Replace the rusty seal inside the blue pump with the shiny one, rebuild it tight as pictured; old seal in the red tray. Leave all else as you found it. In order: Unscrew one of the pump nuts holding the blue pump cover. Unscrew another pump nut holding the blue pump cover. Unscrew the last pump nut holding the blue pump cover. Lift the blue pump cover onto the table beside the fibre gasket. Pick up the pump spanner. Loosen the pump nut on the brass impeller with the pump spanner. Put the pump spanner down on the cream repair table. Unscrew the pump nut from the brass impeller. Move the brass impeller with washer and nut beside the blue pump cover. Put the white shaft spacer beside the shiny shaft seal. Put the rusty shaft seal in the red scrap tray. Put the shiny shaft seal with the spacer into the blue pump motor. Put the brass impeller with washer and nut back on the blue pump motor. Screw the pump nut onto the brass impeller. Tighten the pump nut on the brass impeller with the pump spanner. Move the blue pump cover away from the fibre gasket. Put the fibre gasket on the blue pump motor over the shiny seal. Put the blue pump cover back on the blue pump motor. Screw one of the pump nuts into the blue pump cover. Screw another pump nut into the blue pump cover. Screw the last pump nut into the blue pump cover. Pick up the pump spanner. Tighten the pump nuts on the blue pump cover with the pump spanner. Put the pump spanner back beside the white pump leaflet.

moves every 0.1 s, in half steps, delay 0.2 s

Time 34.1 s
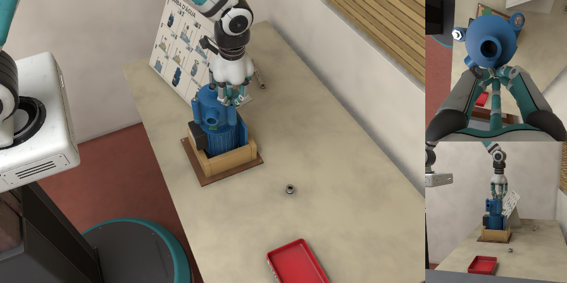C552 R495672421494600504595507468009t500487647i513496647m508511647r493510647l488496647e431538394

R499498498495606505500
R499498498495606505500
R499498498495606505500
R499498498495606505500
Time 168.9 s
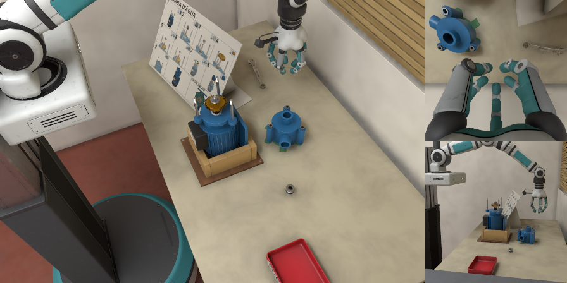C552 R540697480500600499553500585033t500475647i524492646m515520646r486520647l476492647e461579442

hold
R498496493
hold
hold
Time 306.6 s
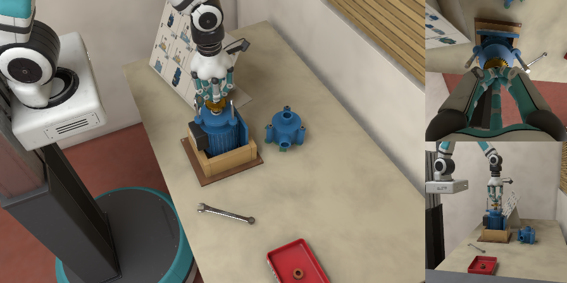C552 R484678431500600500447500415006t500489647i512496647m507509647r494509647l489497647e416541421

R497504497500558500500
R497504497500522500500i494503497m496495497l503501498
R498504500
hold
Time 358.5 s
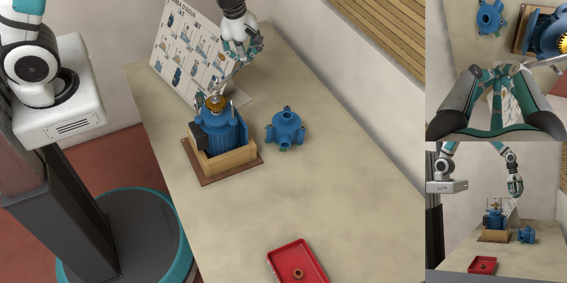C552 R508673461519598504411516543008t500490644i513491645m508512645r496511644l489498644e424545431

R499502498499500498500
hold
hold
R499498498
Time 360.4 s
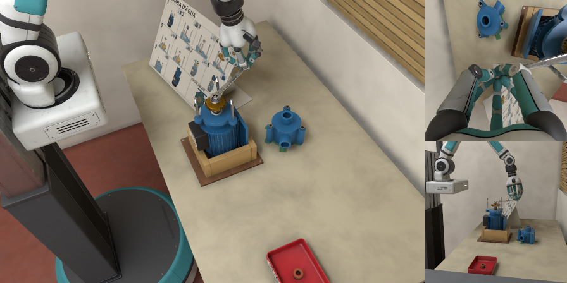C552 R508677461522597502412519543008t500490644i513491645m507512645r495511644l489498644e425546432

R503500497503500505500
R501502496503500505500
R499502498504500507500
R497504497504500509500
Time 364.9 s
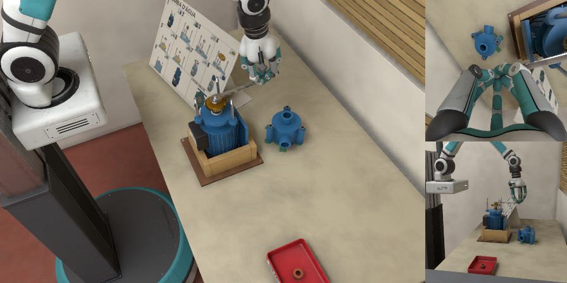C552 R519679447515599501441507580008t500490644i513491645m508512645r496511644l489498644e435551428

R504498484498508500500
R504498484500510500500
R504498484500510502500
R502498484498508501500
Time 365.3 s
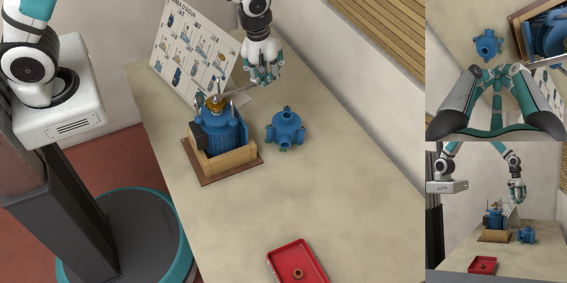C552 R520679444515599501446508584008t500490644i513491645m508512645r496511644l489498644e435551427

R502498484498508500500
R502496484498508500500
R502496482498508501500
R502498482500510502500
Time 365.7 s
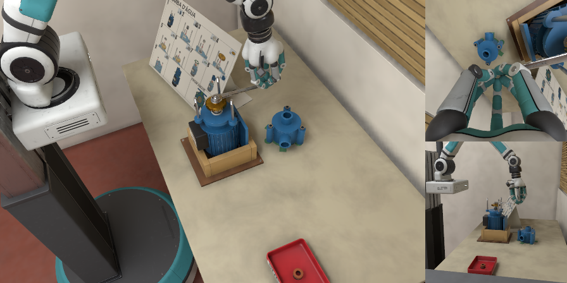C552 R521679442515599500451507587008t500490644i513491645m508512645r496511644l489498644e435551426

R502498482500510500500
R502496484498508500500
R500496484498508501500
R500498484498508501500
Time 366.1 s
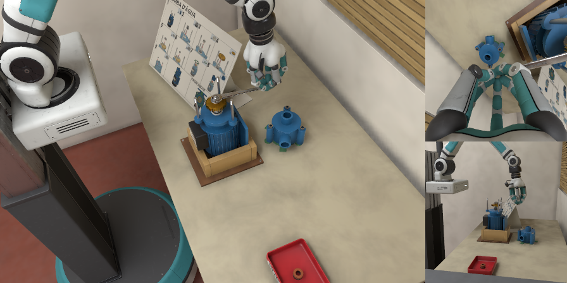C552 R522679440515599499457507590008t500490644i513491645m508512645r496511644l489498644e436551426

R500498482500510502500
R500498482500510500500
R500498482498508500500
R500498484498508501500
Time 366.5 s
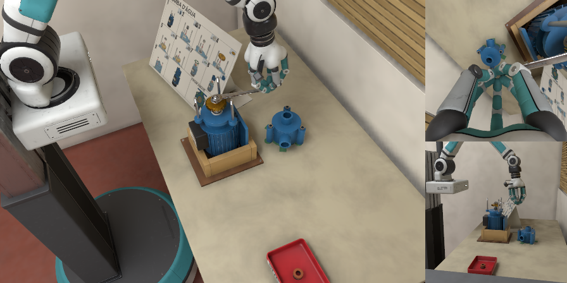C552 R522679437515599498463507593008t500490644i513491645m508512645r496511644l489498644e436551425

R500498484498510501500
R500498482500508502500
R498496481500508502500
R498498481498508501500
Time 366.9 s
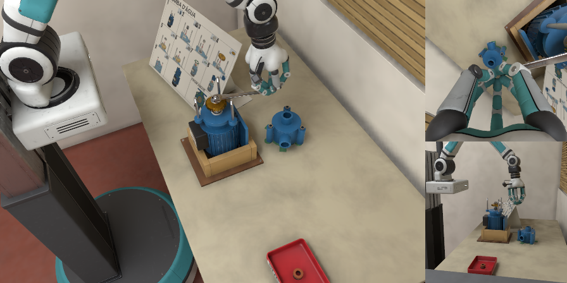C552 R523679435515599497469508595008t500490644i513491645m508512645r496511644l489498644e436551424

R498498481498508500500
R498498483498510500500
R498496483500510502500
R498498481500508502500
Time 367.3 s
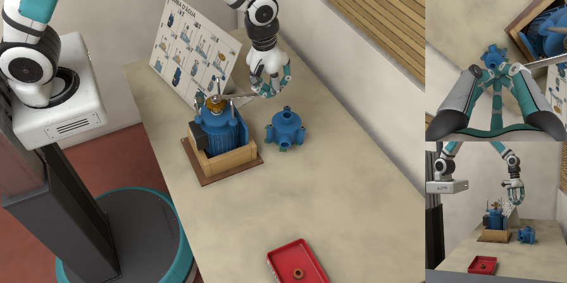C552 R523679432515599496475507597008t500490644i513491645m508512645r496511644l489498644e436551423

R498498481498508501500
R498498481498510501500
R498498481500510502500
R498498500500498500500
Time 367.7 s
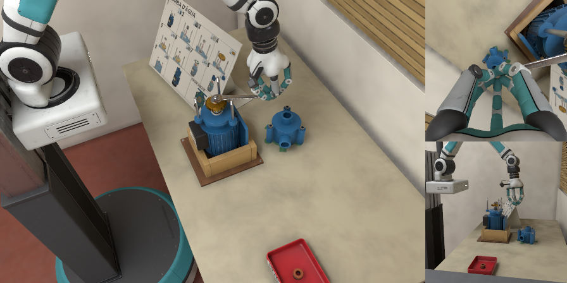C552 R523679430514599495481507598008t500490644i513491645m508512645r496511644l489498644e436551423

hold
hold
hold
hold
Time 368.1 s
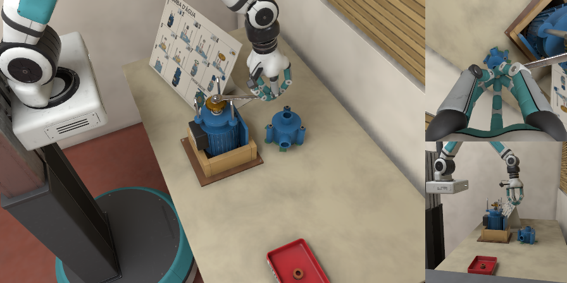C552 R523679430515599495483507598008t500490644i513491645m508512645r496511644l489498644e436551423

hold
R499498496
R498498491497500503500
hold
R499496494500500502500
hold
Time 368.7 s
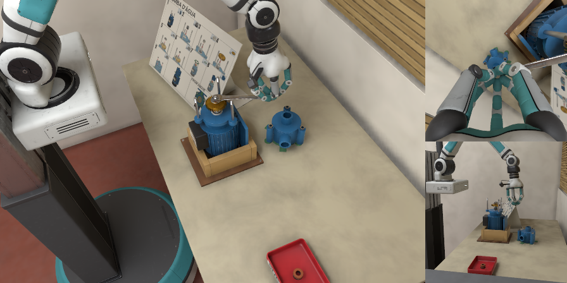C552 R523679429514599494483508598008t500490644i513491645m508512645r496511644l489498644e436552423

hold
R499498496
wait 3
R498498491500504502500
R497498487500508502500
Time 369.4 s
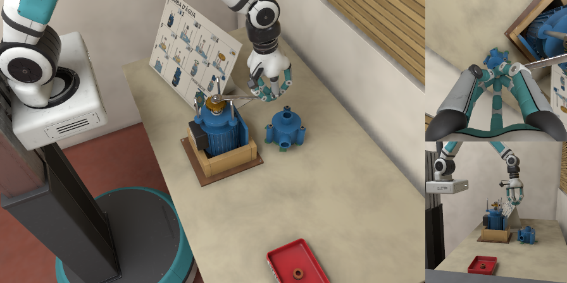C552 R523679429514599495483508598008t500490644i513491645m508512645r496511644l489498644e437552423

R498498483498508501500
R497496481498508501500
R497496481500510500500t500516489
R497498481500510500500
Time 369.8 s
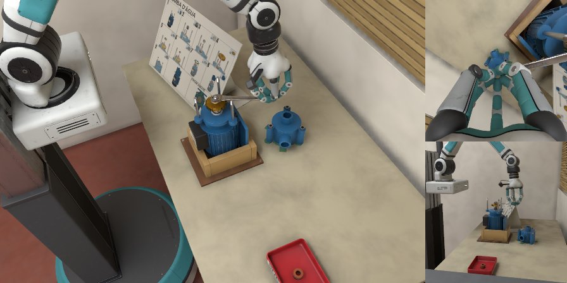C552 R523679427513599494487508599008t500490644i513491645m508512645r496511644l489498644e437552422

R497498481500508502500
R496498483498508501500
R496498483498510501500
R497498481500510502500
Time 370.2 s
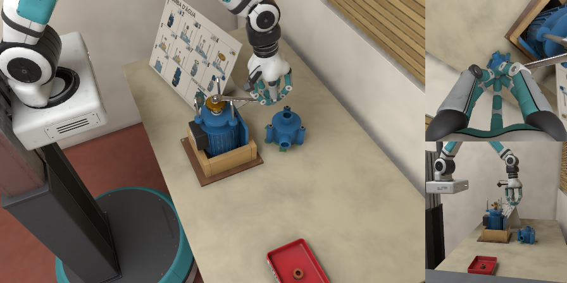C552 R523679425513599494494507600008t500490644i513491645m508512645r496511644l489498644e436551421

R495498480500508502500
R496496484500506502500
hold
R498498491
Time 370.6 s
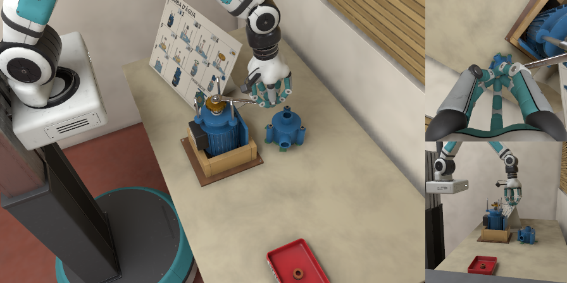C552 R522679423513599493500507600008t500490644i513491645m508512645r496511644l489498644e436551421

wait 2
R498498493498500501500
R500498500498494501500
R502498507500490502500
R506496510500488502500
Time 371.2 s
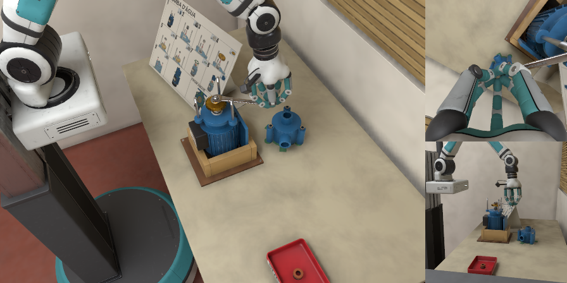C552 R522679422513599493501507600008t500490644i513491645m508512645r496511644l489498644e436551420

R510496509500490502500
R517496506
R517492504500498500500
R510482502
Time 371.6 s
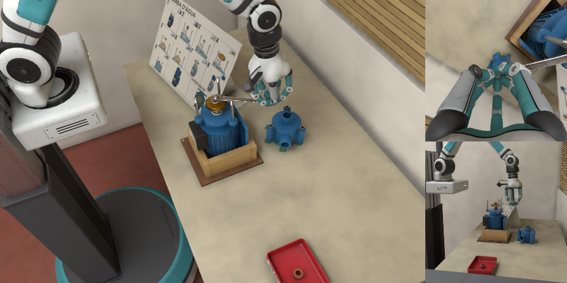C552 R523679424513599493494508599008t500490644i513491645m508512645r496511644l489498644e437552421

R504468499
R499460496
R496462491
R489484477501500502500
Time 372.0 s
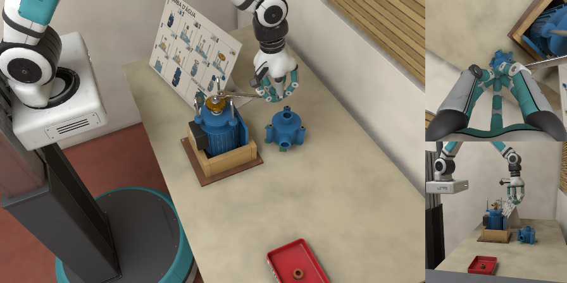C552 R526675425513599493493508599008t500490644i513491645m508512645r496511644l489498644e437552421

R483514459
R475540436501500502500
R469556416501502502500
R462566404503502505500
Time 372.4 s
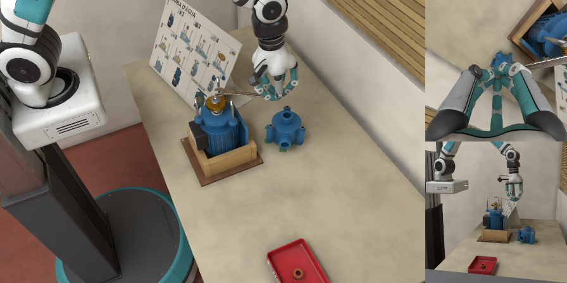C552 R525672420512599494493507599008t500490644i513491645m508512645r496511644l489498644e435550419

R460570402i478512482l516504487
R462572404501502502500
R463574407503504503500
R466580413501506502500
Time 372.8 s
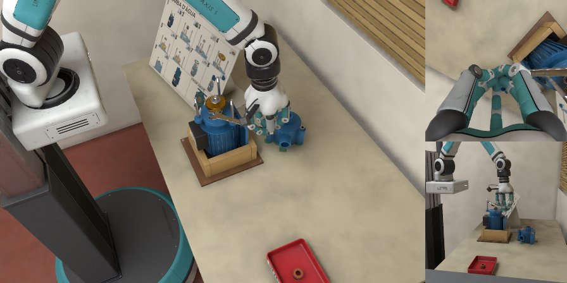C552 R518686401510599495493505600007t500490644i511491644m505512644r494510645l495499640e439553411

R467588418501508502500
R469596426500510500500
R472598431500512500500
R474596440500512500500
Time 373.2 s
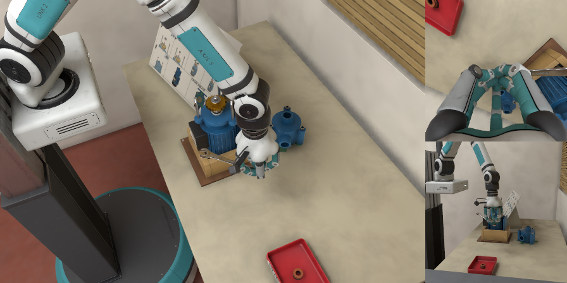C552 R510704382507600497497503600007t500490644i511491644m505512644r494510645l495499640e446561400

R478590449500512500500
R485578468499508498500
R491564485499504498500
R497546497
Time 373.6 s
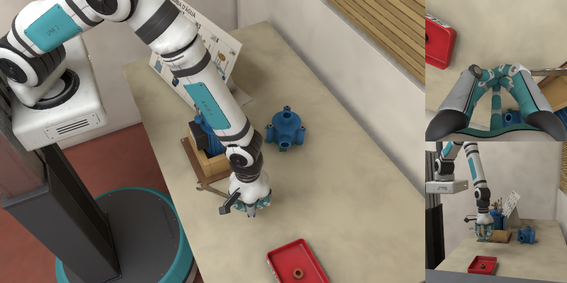C552 R505726369507600498506502600007t500490644i511491644m505512644r494510645l495499640e454574389

R498530500
R498516500
R498508501i478511482
R498504501t500509493i485508488m493485488r510485487l508502493
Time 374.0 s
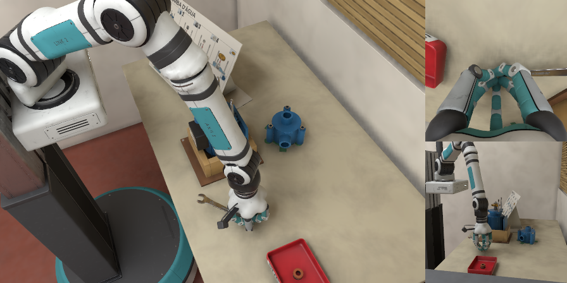C552 R504737367508600497508502600007t500490644i511491644m505512644r494510645l495499640e458583386

Rt500496500i500503498m502498498r500499497l493497502
Rt500486502i511500502m509507502r493509501l482493506
Rt500486504i512500503m510509503r492510503l482494507
Rt500488503i512500503m509509503r493509503l486495505
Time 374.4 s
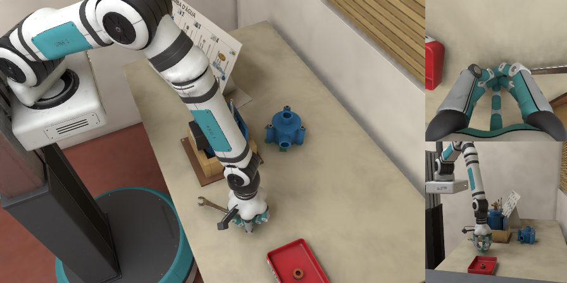C552 R504738367508600497508503600008t500489643i512491644m506512644r493510644l494499640e459584386

Rt500496501i506501501m504505501
Ri502501500m501501500
hold
Ri499500500m499499500
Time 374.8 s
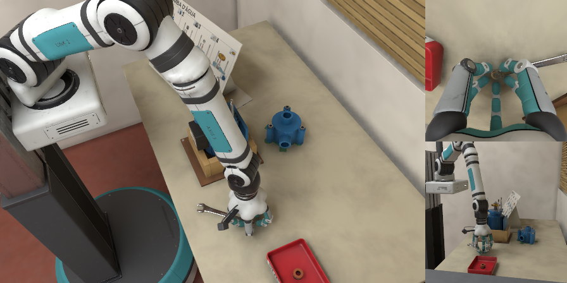C552 R504739367508600497508503600034t500475647i524491647m516521647r486520647l477493646e459584386

hold
hold
hold
R498498501
R497498503
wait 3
